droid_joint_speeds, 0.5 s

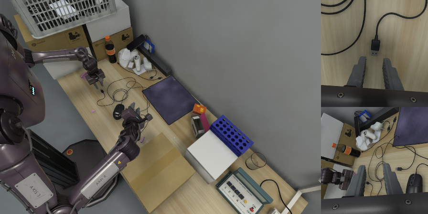R joints 3 44 -20 107 -47 2 -95, 473 -82 275, 38 82 -43, 40 -56 -72, 28. L joints -12 28 0 91 -65 -60 -10, 342 317 45, 2 0 -100, -98 -20 -2, 27. Torso joints 876. Base. Camera 360 -566 1080, 24 46 -85, 91 -42 3

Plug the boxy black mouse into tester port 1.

[0.00, 0.00, 0.00, 0.00, 0.00, 0.00, 0.00, 0.75, 0.02, 0.05, -0.18, -0.17, 0.36, 0.12, -0.22, 0.80, 0.000, 0.000, 0.000, 0.000]
